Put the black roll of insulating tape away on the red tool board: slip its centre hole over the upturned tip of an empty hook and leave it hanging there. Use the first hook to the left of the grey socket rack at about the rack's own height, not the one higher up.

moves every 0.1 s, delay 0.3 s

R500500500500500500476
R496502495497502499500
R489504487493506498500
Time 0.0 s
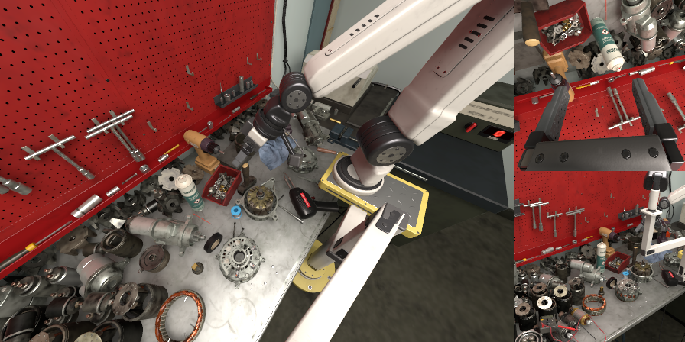C553 R492582325447585499458473413068

R484507481489509496500
R482510479487511495500
R484512480488513495500
R485513482488514495500
R487514484488514494500
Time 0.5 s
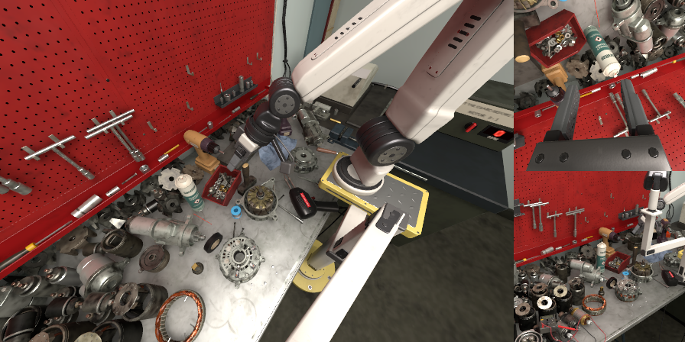C553 R487584319450587493449465422044

R488515485489514494500
R489515487490514494500
R490515488490515494500
R491516489490515494500
R492517490491515494500
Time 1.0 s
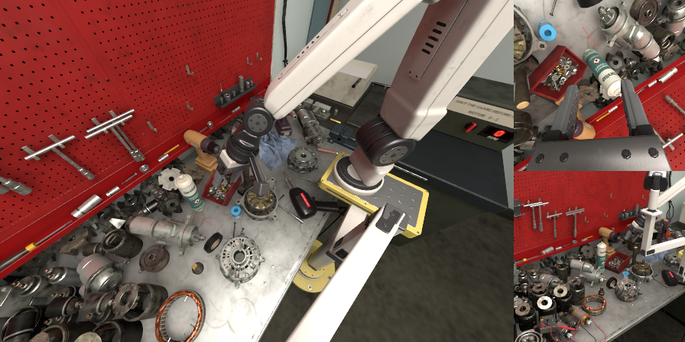C553 R480592310457589487427457446044

R493517490491515493500
R493517491491516493500
R494518492492516493500
R494518492492516494500
R494518492493516494500
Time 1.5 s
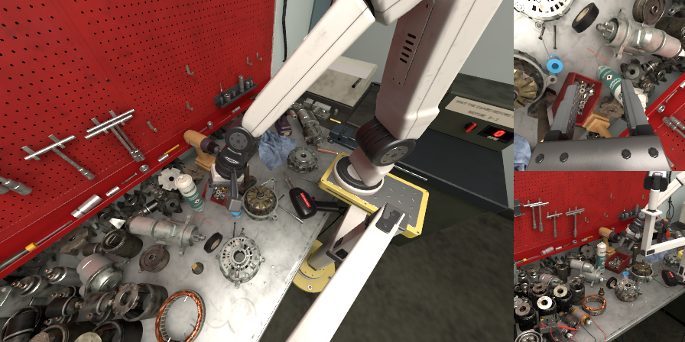C553 R475601304463591482411460477044

R494518493493516493500
R495519494493516493500
R496519495493516493500
R496520495494516493500
R496521495494516493500
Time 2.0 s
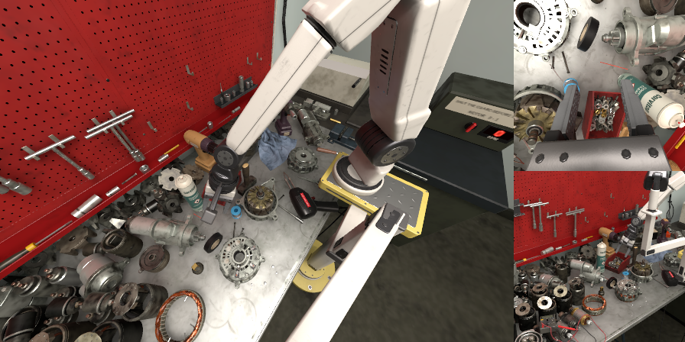C553 R472610300469593479405470510044

R497522495494517493500
R497522496494517493500
R497523496495516493500
R497524496495516493500
R498525497496514493500
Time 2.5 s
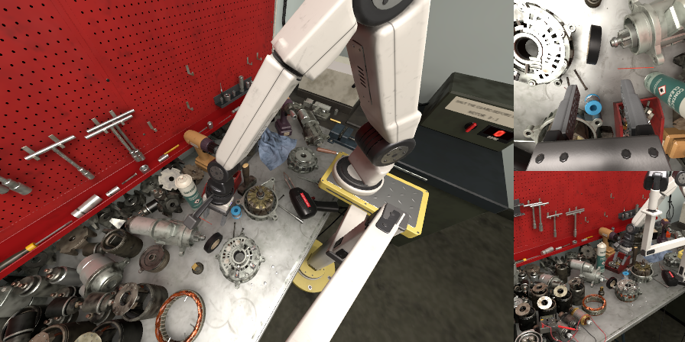C553 R470623298475594477411487544044

R499526498498510494500
R499519498499505496500
R499508499
R500501500500500499500
hold
